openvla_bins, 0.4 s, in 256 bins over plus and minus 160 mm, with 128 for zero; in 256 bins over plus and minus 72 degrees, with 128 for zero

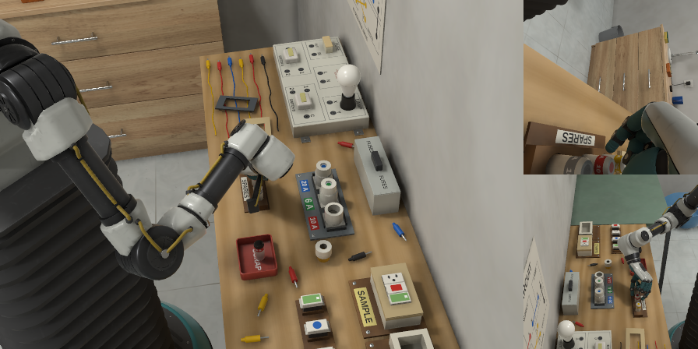R -18 -1 1490, 30 22 93, -90 -26 35, 19, tips 15 23 124, 16 71 126, 6 43 74, -10 40 66, -21 39 60. Base. Camera 1093, -7 -71 -70

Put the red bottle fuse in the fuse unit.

128 128 128 128 128 128 31 128 132 128 128 124 128 128 128 128 128 128 128 128 128 128 128 128 128
